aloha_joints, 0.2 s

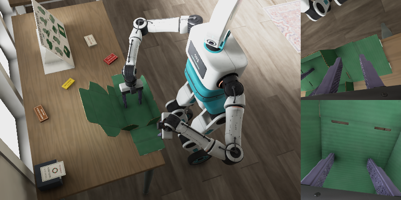R joints 79 26 -93 90 87 -70 -28, 477 -41 17, 0 24 -97, -100 -2 0, 80. L joints 68 65 -65 117 95 -83 33, 403 217 112, 3 -32 -95, 29 91 -30, 42. Torso joints 341. Base. Camera 754 818 1514, -22 -48 -85, -94 33 6
[1.179, 1.131, -1.136, 2.043, 1.651, -1.447, 0.578, 0.33, 1.387, 0.459, -1.624, 1.564, 1.519, -1.225, -0.494, 0.62, 0.341, 0.000, 0.000, 0.000]

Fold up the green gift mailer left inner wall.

[1.112, 1.211, -1.131, 2.016, 1.703, -1.377, 0.656, 0.36, 1.376, 0.457, -1.631, 1.558, 1.511, -1.213, -0.497, 0.63, 0.340, 0.000, 0.000, 0.000]
